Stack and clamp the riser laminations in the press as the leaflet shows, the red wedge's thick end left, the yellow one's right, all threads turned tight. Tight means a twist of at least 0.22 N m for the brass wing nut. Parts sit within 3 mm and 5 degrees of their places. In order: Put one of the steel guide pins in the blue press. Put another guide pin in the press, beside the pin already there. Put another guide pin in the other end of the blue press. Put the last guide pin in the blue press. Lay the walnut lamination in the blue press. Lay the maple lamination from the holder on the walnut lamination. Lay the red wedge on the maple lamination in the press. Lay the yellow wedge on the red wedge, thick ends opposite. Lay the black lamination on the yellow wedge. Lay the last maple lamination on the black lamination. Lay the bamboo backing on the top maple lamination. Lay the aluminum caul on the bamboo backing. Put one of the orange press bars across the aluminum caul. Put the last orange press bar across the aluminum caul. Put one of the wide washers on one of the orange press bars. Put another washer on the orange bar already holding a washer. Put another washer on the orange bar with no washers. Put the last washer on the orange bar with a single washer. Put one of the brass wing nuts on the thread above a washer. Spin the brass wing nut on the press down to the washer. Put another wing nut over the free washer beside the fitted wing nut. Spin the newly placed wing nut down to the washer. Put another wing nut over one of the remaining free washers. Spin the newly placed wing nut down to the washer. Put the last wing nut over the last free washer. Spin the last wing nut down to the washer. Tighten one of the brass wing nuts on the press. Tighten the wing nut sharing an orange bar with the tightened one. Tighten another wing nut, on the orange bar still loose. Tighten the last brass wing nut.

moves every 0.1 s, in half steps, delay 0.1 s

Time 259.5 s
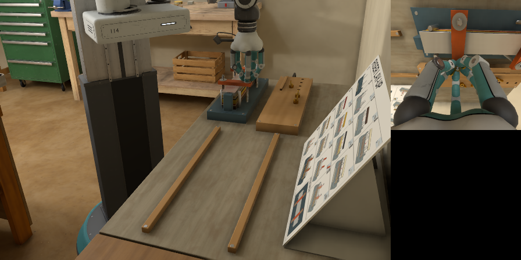C526 R537600550500600500596500529013t500490646i514496645m510515647r491513646l490496647e484452566

Rt500507496i498504498r507492494l511504493
Rt500505497i499503499m492491494r506494496l508503495
Rt500502499i500501500m497497498r502498499l503501499
Rt500499500i501500500m500501500r500501500l499500500
Rr500501500
Rt500499500i501500500m500501500r500500499
Ri502500500r499500499l499500499
Rt500497499i504499500m502502499r498502499l497499499
Rt500492500i509497501m504505499r496506500l492498500
Rt500488500i513496501m506508499r494509500l488497500
Rt500486501i513496502m507508500r493510501l487496501
